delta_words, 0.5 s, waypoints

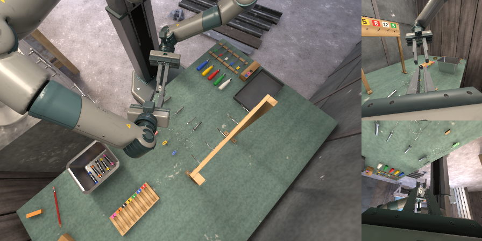R -104 569 301, 7 54 84, -99 -6 11, 28. L -99 599 338, -12 11 -99, -99 -7 11, 11. Camera 778, -2 95 32, 100 2 0

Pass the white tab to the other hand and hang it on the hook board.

R left 60 up 18 near 52 tipaway 0 L right 20 up 101 away 59 tipaway 7 ccw 9 tipleft 14 close 5
